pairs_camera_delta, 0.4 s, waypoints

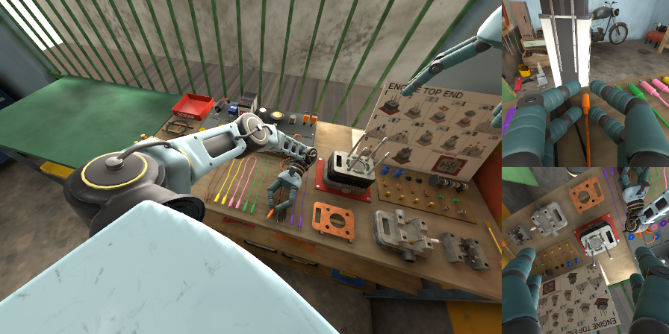R 353 -119 298, 0 59 81, -74 -55 40, 112, tips 19 -66 131, 19 66 131, -19 66 131, -19 -66 131. L 82 131 581, -54 80 -26, -83 -45 33, 9, tips 19 13 131, 19 -13 131, -19 -12 131, -19 13 131. Base. Head 43 54. Camera 1400, 0 -59 -81

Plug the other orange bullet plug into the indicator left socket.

R: position x=+0 y=+0 z=+0 rotation rx=-0.1 ry=+0.0 rz=+0.0 | L: position x=-3 y=+7 z=+2 rotation rx=+0.1 ry=+0.1 rz=+0.1 grip=+1 thumb thumb_x=+0 thumb_y=+0 thumb_z=+0 index index_x=+0 index_y=+0 index_z=+0 middle middle_x=+0 middle_y=-1 middle_z=+0 ring ring_x=+0 ring_y=+0 ring_z=+0 | base forward=+0 left=+0 turn_left=+0.0
